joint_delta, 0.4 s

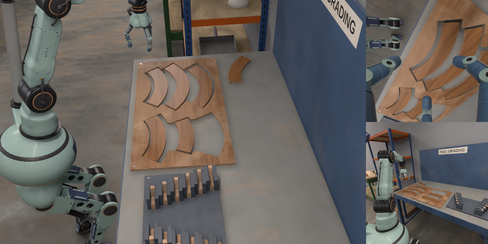R joints -11 8 86 -3 79 32, 444 79 222, -4 -2 -100, 93 -35 -3, 91, tips 0 -54 147, 47 27 147, -47 27 147. Torso joints 180. Base. Camera -32 -1454 1115, 29 70 -65, 90 -42 -5

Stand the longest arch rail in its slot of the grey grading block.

R534550467507477757501t500500500i501500500m499500500
